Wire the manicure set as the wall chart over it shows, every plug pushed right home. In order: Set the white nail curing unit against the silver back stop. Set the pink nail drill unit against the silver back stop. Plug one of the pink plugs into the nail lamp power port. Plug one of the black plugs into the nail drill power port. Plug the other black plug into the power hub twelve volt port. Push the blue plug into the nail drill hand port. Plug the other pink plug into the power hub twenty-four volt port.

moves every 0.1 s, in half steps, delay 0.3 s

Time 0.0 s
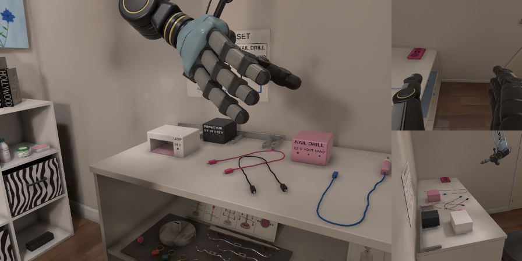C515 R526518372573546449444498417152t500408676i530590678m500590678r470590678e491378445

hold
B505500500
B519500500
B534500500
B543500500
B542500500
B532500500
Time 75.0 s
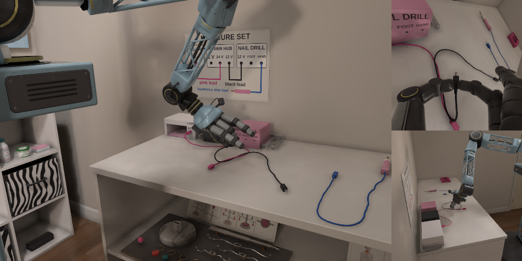C515 R528589520574567493540449424006t500483657i530594676m500512659r470601674e515457458

R504518584493452497500e488502520
R514518576496470499500
R521516559500488500500
R521512541
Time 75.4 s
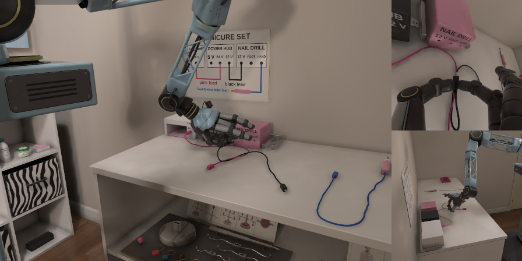C515 R527592537573565519565441451006t500483657i530594676m500512659r470601674e512456462

R515508527
R510504512t500514491i500500501m500478486r500499500
Rt500511493i500497502m500483490r500497501
Rt500508496i500495502m500488494r500496502
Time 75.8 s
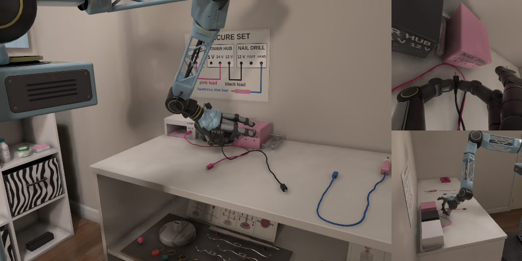C515 R531595546572565522567441455006t500483657i530594676m500512659r470601674e510459466

R500500500t500507496i500497501m500489495r500496502
Ri500501500
Ri500503499r500499500
hold
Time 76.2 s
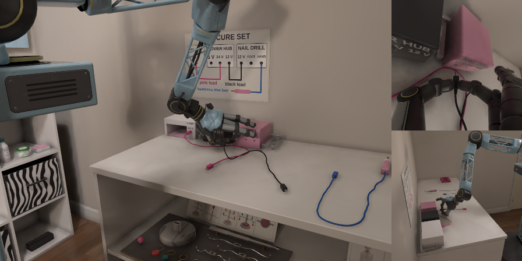C515 R531595547572565523567441455007t500483657i530591678m500512660r470598675e510459465

hold
Ri500501499r500499500
R502500502
R503500505
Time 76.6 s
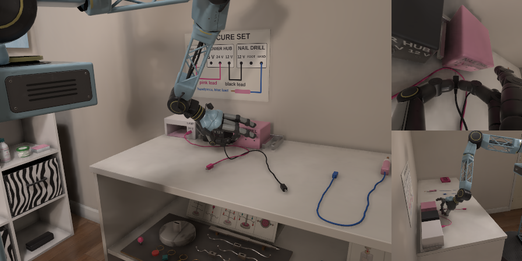C515 R531595547572565523567441455007t500483657i530593677m500513660r470596676e510459465

R505500507
R505500507
R505498507
R503498507500498500500
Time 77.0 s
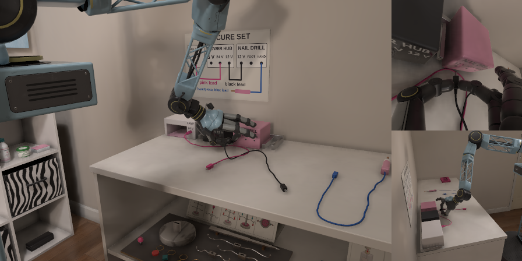C515 R532595548572565523567441455007t500483657i530594676m500513660r470594676e510459466

R504500509
R506500509
R506500509
R506500509
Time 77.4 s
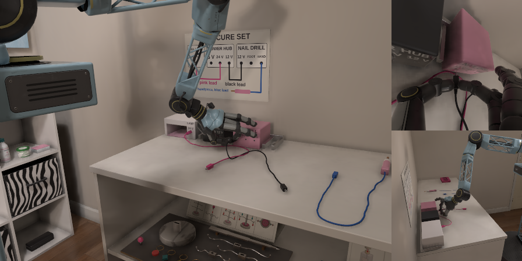C515 R533595549572565523567441455007t500483657i530594676m500513660r470594676e510460466

R504500509
R506500511t500508496m500487493
R508498512t500509495m500485491
R508500514t500511494m500482489
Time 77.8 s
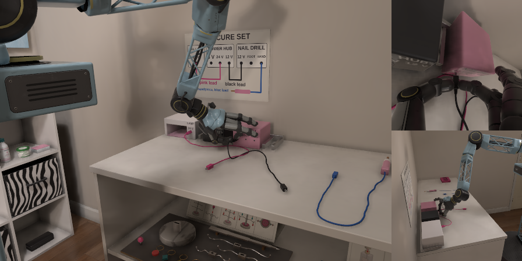C515 R534595551572565523567441455007t500483657i530594676m500513660r470594676e510460467

R509500514t500513493m500480488
R511500516t500514492m500478487
R509500514t500516491m500476485
Rt500515491m500475484
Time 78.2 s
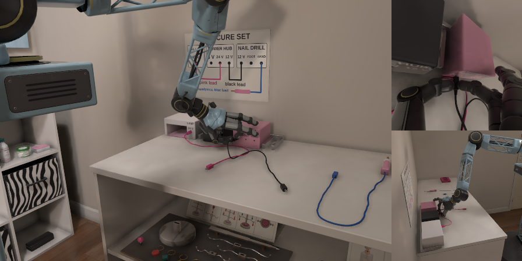C515 R535595553572565523568441455006t500483657i530594676m500512659r470594676e509460467

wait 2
R505498507t500508496m500486493
R504498503t500500501m500499500e503502496
R500498498t500499500m500500501e505502493
R499498496m500501500
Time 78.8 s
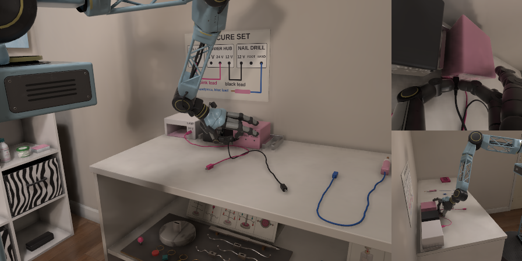C515 R535595553572565523568441455006t500483657i530594676m500512659r470594676e509460468

Rt500499499
R498496498t500499499i500502499m500501499r500502499
R489484492t500495499i500504498m500506499r500504498
R481468482500502500500t500492500i500517491m500509500r500515492
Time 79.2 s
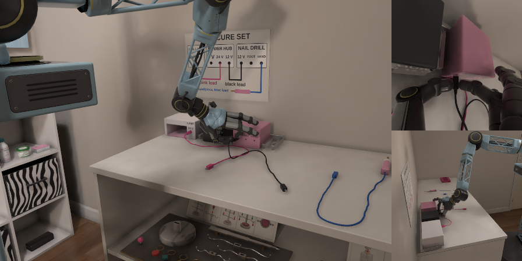C515 R535595553572565523568441455010t500481657i530594676m500514660r470594676e510461467

R484458458502508500500t500494501i500520489r500520488
R492456435504520501500t500498501i500517490r500520488
R507470424507538503500i500514490r500516489
R516484430511556504500i500511492r500510492e514506480
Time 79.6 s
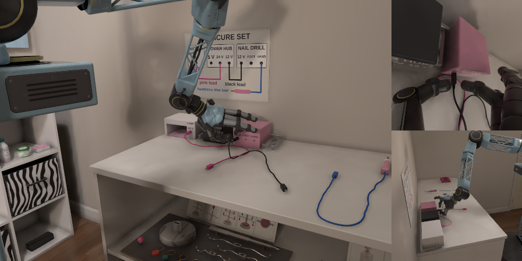C515 R532588547573565521566442452024t500475657i530611668m500522660r470610668e510455465

R521496435511566504500r500505495e515522485
R520496439511566504500i500504496r500503497e515524487
R522494439511566504500i500502498r500503497
R522496439513568505500r500503497
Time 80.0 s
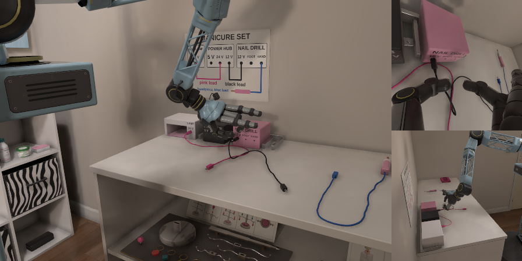C515 R535585532574567498544449426024t500475658i530623658m500523660r470620661e513454459

R522500439513568507500r500503497
R522498439513566507500r500503497
R522498437511566504500r500503497e523522464
R524502439511566504500r500503497e526530458
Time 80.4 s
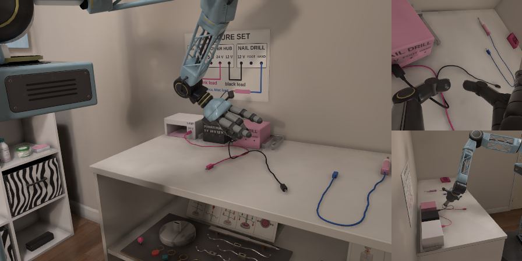C515 R539584518564571472506459409024t500475658i530625657m500523660r470619662e517458455

R524506439510566500500r500503497
R524506438509566494500
R522506437508566489500r500505496
R522508439509566487500
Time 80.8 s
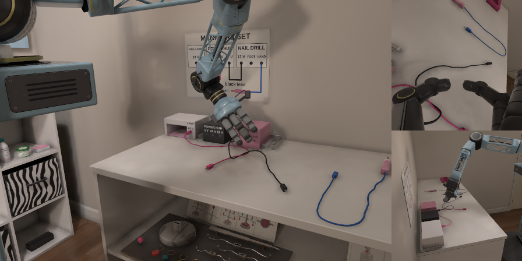C515 R544585505546575453464467413024t500475658i530625657m500523660r470616664e522462447

R524508438508564489500
R524508438508564489500r500505496e520520451
R525508436510564490500r500504496e523524443
R523512435510564490500
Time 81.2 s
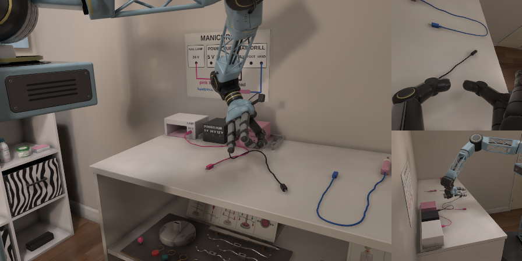C515 R548586492527576441426477437024t500475658i530625657m500523660r470621661e525466440

R525512434508564489500r500504496
R523512433508558491500
R524514431505544493500
R522512431505528495500
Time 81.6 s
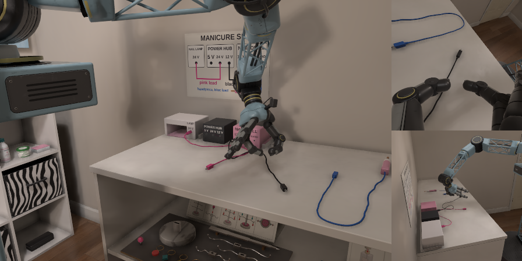C515 R552588480507579438405486471024t500475658i530625657m500523660r470621661e529470428

R516510448502514498500
R510506467
R505504487r500505496
R501500494
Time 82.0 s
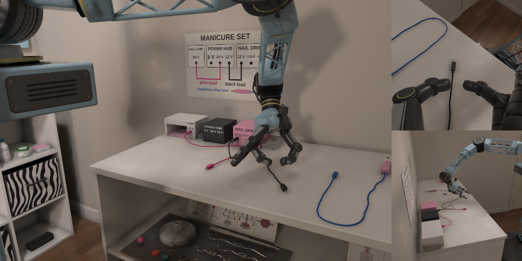C515 R556591466496581441401490494024t500475658i530625657m500523660r470621660e532470416

Rr500503497
hold
hold
R503518484e503514486
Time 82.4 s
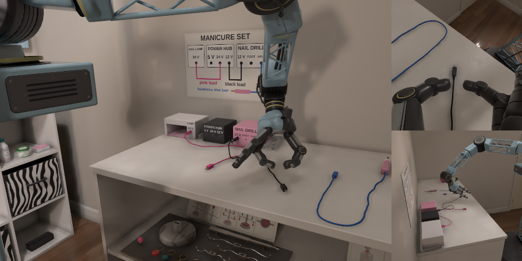C515 R556591465496581441401490494024t500475658i530625657m500523660r470625657e532470414

R506534469500502500500e506526481
R505546462
R504544468500502500500
R500538478
R503526486
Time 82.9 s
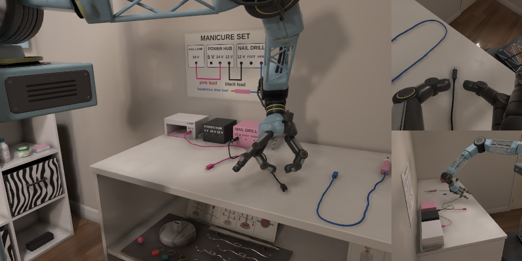C515 R557596461495580441401490495024t500475658i530625657m500523660r470625657e533474411

R501512494
hold
hold
hold
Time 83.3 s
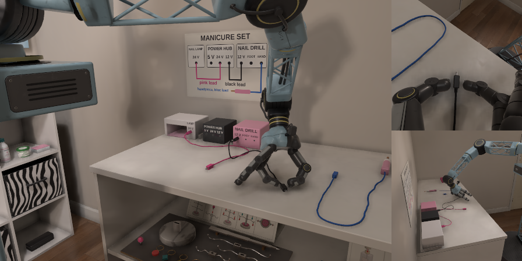C515 R558603457495580441401490495024t500475657i530625657m500523660r470625657e533477410

hold
Rt500503500m500497500
Rt500504500m500495500
Rt500504500
Rt500504500m500495500
Rm500495500
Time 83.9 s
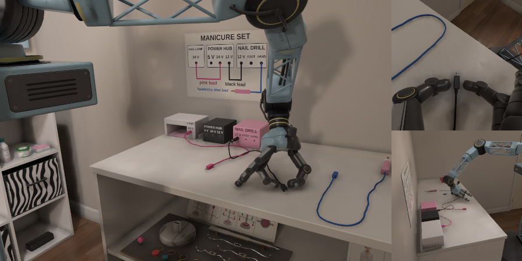C515 R557603457495580441401490495020t500477657i530625657m500521660r470625657e533477410

Rt500503500m500495500
Rt500503500m500495500
Rt500504500m500500501
Rt500504497i500497503m500491495r500497503
